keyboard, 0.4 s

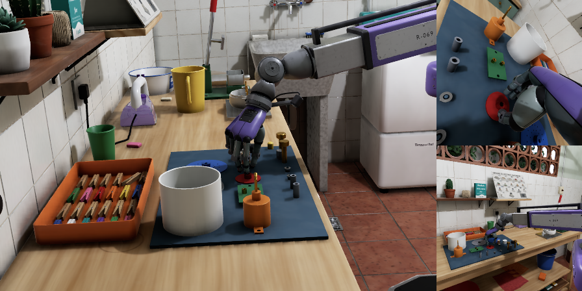R 46 468 1236, -7 100 5, -57 0 -82, 30, tips 15 25 121, 24 70 123, 6 70 123, -9 31 78, -19 32 71. Base. Camera 513, -2 32 95, 100 6 0

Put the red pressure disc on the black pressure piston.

> f13
